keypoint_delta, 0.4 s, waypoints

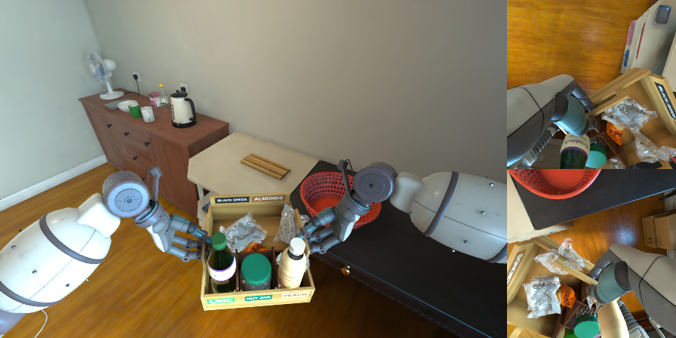R 137 538 412, -88 48 -9, 48 88 2, 4, tips 20 52 151, 29 75 154, 5 78 154. L -130 535 394, 88 47 6, 47 -88 4, 6, tips 20 -49 152, 28 -74 153, 4 -76 153. Base. Head 8 36. Camera 1541, 0 59 81, 100 0 0

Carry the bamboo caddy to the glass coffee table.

R506495501501502500497494500t506525489i500479491m501487495 L497495499498504501503494501t503477491i501521491m501513494 B503501514
